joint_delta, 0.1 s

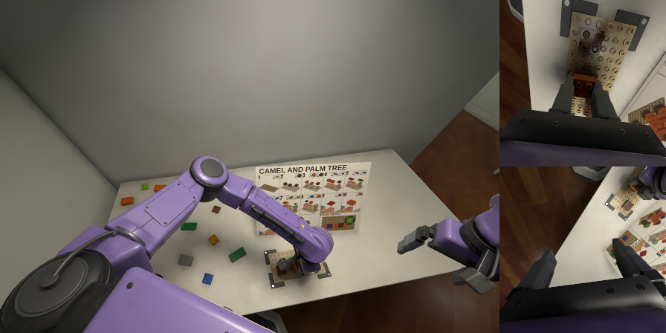R joints 153 80 35 132 67 109 -152, 369 -300 1086, 0 0 -100, 26 97 0, 94. L joints 76 2 65 91 -83 -78 58, 350 -75 807, 0 0 -100, 86 51 0, 31. Torso joints 825. Base. Camera 123 27 1538, 61 23 -76, 35 -93 0

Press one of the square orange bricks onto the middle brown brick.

R498498500498501498499500 L487493492481489513490490 B500500500
